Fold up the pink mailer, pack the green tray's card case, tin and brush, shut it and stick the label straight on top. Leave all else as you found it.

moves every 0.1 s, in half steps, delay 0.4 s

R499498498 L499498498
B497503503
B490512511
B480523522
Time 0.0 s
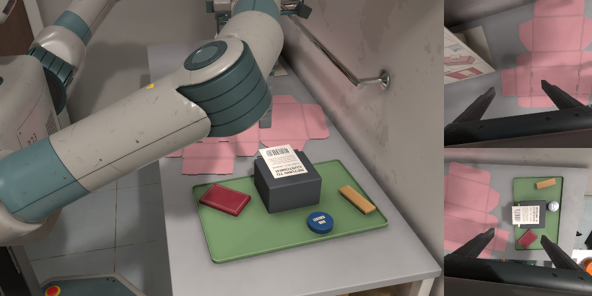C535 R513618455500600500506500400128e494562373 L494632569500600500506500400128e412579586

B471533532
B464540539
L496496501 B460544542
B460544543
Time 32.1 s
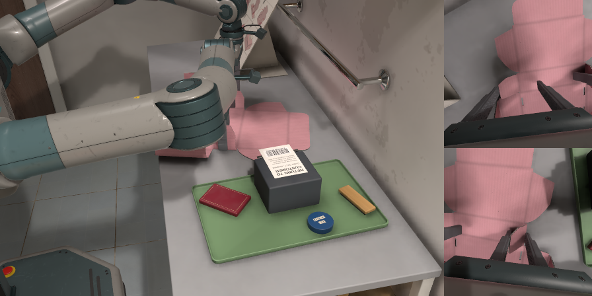C535 R493666496502599512484512402038e480589404 L500659546500600495485495401105e422577579

R501484502 L495556465463500506480
R497446495 L494542471472500503500
R496406493e491450489 L492536477483500501492
R494384490e488438492 L492534483
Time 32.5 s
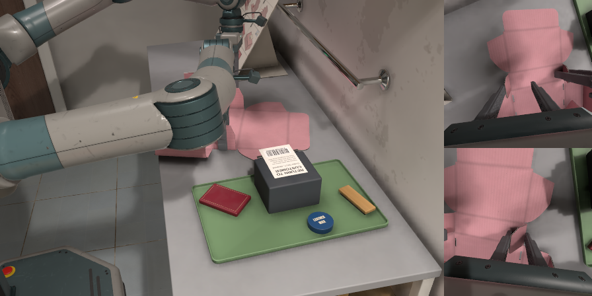C535 R492666496502599513485513402035e480589404 L499653539496598478485478404060e421579580

R482398514505520505500e488446507 L496512493498500499500
R452434551514558518500e492468523 L499480504507498498500e504480493
R426468587521592529509e492476537 L502458515515500498500e502460486
R413488604526608532500e492478543 L505444533524500496500e503446480
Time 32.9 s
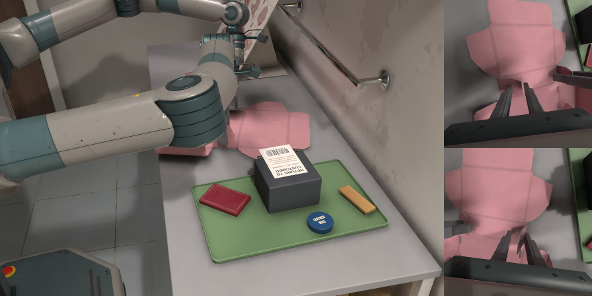C535 R493660496502599514484514402035e480585402 L499662534494592462485461409032e421590583

R412492606526610532525e488470544 L506442545530500496500e502444478
R413494602526606532500e485464546 L506438552533500495500e500442479
R419494598524604532500e482462549 L506432554531500494500e500444479
R422496592525598530517e476452556 L504436545526514495500e500454477
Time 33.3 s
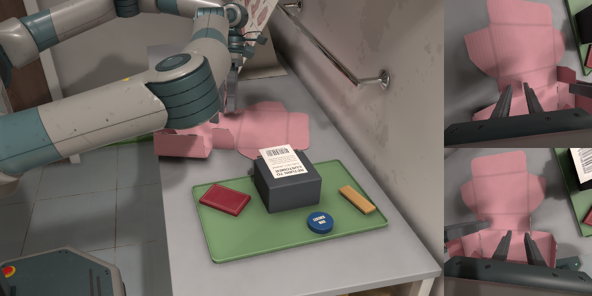C535 R487647502499598519459517410036e478578404 L499661534494593463485463408032e421588583

R426500587523592527500e471448560 L498452529518540495500e505474481
R429504582522586525500e467448567 L492468512512564495500e509492484
R442530567519572522516e473470567 L490482506508584494516e509502490
R460572545512550516500 L486490504506602493500e508508494
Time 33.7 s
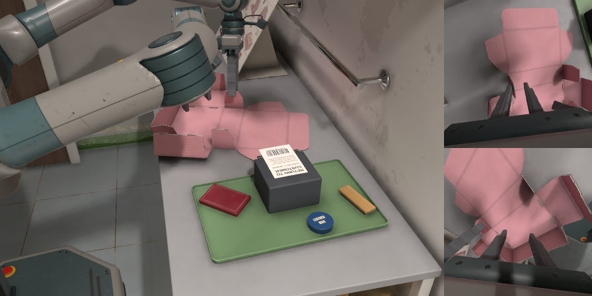C535 R473646520499594534413515454061e475571412 L500651542497598479484479403032e420578580

R479604523508528508510 L484498504506614493525e505510497
R490614507 L485504502506622493500e504514501
R500592500 L483514501508622492523e500514506
R512556495 L483522501508618492500e499518510
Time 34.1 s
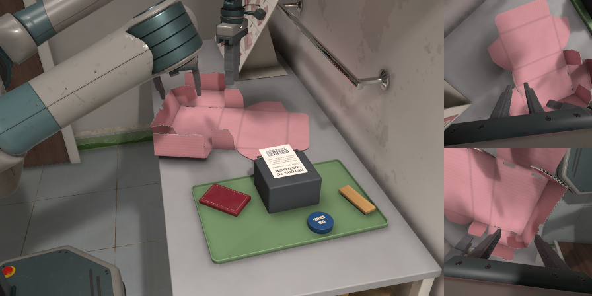C535 R461647534505590544400504504094e469562423 L499645546496599489456488411046e421574578

R522524494502500501460 L485544502506594493532e501528513
R498502499 L499492496498480501500e506502493
R500504500499500502514 L505482495497448503500
hold
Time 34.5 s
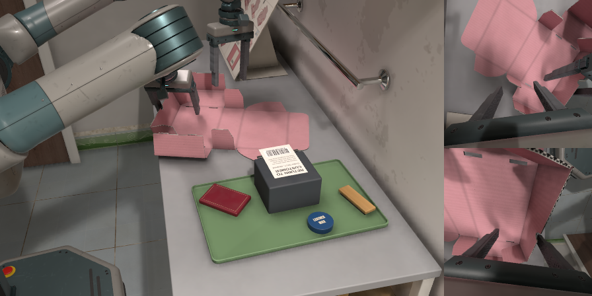C535 R459665537507588546401500516104e470568430 L497646547495600496410493458095e421575579

hold
hold
L498496499
hold
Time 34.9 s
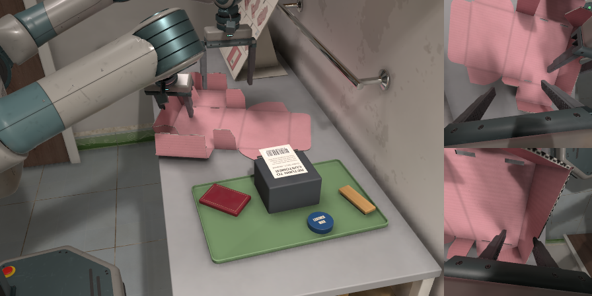C535 R459666537507588546401500516064e470569430 L497647547496600497404495473127e420576580

R502496492502500501460 L497498495500514500500
R507492481501498502500 L493504488503548497500
R511492474502496507489 L490516483503568497500
R510498478502496507500 L492534483503556497500
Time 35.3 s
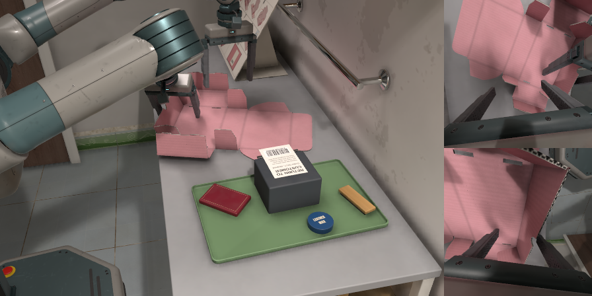C535 R459666537507588546401500516104e470569431 L497646547495600497406495465127e420575579

R506506487502496507512 L496550491e510530501
R501510496 L499560496e508528500
R501512498 L498554499500504500500
R507514498 L499536498
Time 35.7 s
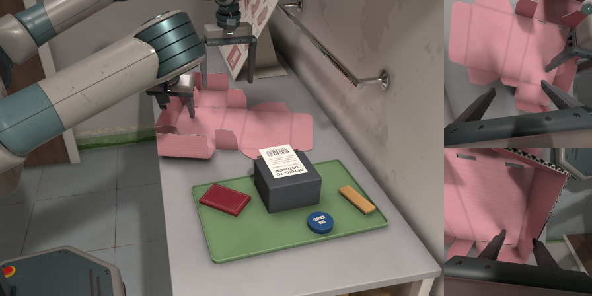C535 R460665535506588547401499515076e471569428 L496647546496600499401496484127e420576580

R513516497500500500474 L498518499
R519516497498502499500
R519518497
hold
